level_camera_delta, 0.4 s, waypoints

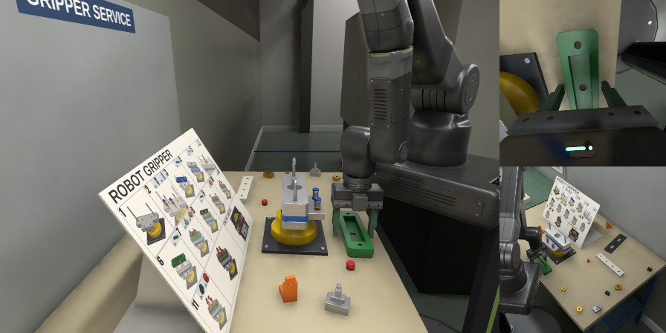R 244 406 682, 0 100 0, 99 0 -12, 72. Base. Camera 1201, -1 32 95, 100 3 0

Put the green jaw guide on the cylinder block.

R500501500500500500473
